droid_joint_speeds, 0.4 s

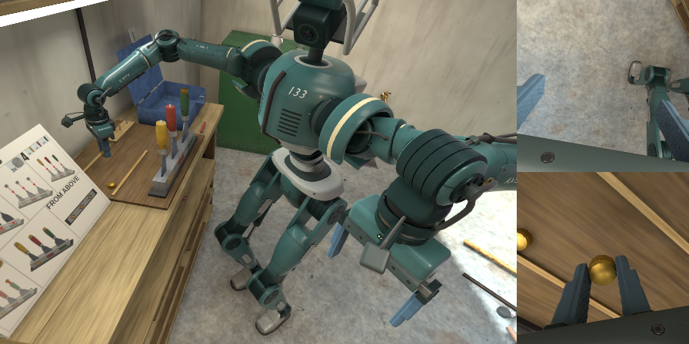R joints 95 52 -120 73 -79 67 6, 524 -398 848, -1 0 -100, 20 -98 0, 26. L joints 26 113 -11 108 115 -99 12, 310 471 1123, 0 0 -100, 0 -100 0, 110. Torso joints 390. Base. Camera 608 551 1481, -50 -61 -61, -83 55 13

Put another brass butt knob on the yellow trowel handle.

[0.18, 0.16, 0.05, 0.42, -0.12, 0.15, -0.48, 1.00, 0.00, 0.00, 0.00, 0.00, 0.00, 0.00, 0.00, 0.00, 0.000, 0.000, 0.000, 0.000]
